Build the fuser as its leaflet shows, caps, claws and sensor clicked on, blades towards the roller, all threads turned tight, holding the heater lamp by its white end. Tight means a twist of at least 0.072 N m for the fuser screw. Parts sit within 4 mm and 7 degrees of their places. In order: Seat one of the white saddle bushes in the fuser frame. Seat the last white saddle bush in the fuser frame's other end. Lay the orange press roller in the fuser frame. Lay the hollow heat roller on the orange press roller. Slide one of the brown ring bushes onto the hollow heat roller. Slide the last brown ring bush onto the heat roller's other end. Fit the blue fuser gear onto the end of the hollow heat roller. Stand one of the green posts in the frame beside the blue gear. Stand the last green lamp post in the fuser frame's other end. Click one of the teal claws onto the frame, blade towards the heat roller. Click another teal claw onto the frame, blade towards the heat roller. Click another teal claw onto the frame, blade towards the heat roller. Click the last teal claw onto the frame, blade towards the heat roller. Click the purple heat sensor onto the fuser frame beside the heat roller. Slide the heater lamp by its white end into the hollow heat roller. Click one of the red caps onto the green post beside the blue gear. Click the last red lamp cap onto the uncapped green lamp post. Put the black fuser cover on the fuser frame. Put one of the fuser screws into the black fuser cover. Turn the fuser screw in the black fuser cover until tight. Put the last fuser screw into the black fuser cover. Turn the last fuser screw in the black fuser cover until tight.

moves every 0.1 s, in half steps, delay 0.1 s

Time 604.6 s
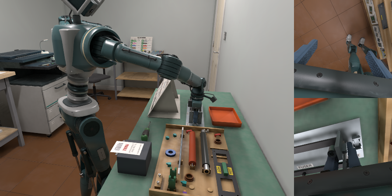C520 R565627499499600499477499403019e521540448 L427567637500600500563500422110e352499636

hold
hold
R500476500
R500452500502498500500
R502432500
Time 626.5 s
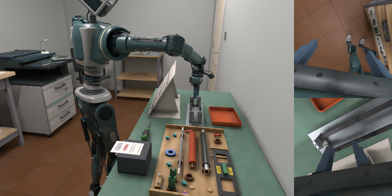C520 R574606542500600500454500411042e530524488 L435567681500600500563500422110e362498680

R484500425500532500500
R484500429500530500500
R484500437500526500500
R484500435498528502500
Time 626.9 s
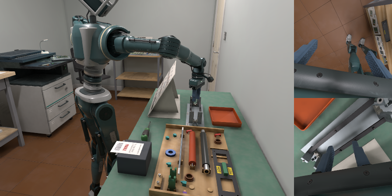C520 R570606527500600500437500423042e522525476 L435567681500600500563500422110e362498680

R482500425498532502500
R482500427500530500500
R484500437500526500500
R487500445500522500500
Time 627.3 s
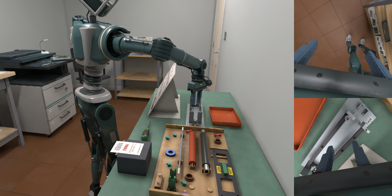C520 R567606512500600500422500438042e514526466 L435567681500600500563500422110e362498680

R487502447500522500500
R487502451500522500500
R489500453500520500500e469510480
R489502453498520500500e465514478
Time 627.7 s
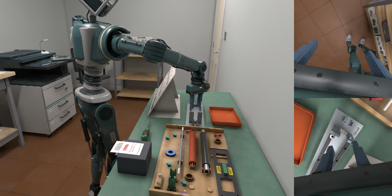C520 R564607501500600500412500452042e506527460 L435567681500600500563500422110e362498680

R487506449500522500500e469510480
R485510443500524500500e463504478
R482510437500526500500
R482510433500528500500
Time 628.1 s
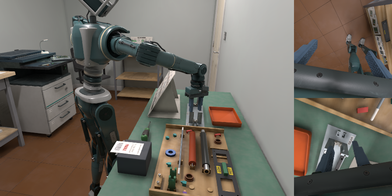C520 R561608490500600500406500466042e499529455 L435567681500600500563500422110e361498680

R482510431500530500500
R484512435498528500500
R485510441498524500500
R485510445500522500500e471508490
